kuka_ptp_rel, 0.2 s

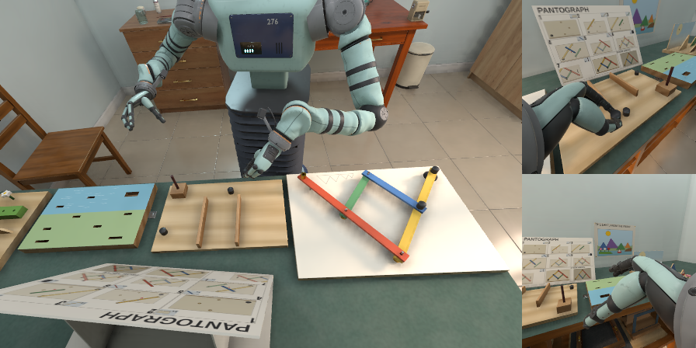R joints -33 42 19 144 40 -29 74, 358 -328 957, 61 55 -57, 79 -50 37, 81, tips 13 -10 103, 18 89 104, 3 90 105. L joints 34 30 -39 117 47 -73 94, 457 -5 876, -3 -65 -76, -100 5 0, 6, tips 13 -25 104, 13 -49 105, 5 -38 53. Torso joints 232. Base. Camera 887 139 1380, -64 -15 -75, -16 99 -7

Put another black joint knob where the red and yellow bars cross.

R: PTP_REL {A1 0.02, A2 -0.01, A3 0.08, A4 0.12, A5 0.03, A6 -0.15, A7 0.10}
L: PTP_REL {A1 -0.24, A2 2.70, A3 1.86, A4 1.13, A5 0.81, A6 -0.58, A7 2.10}
L: GRIP(0.0)
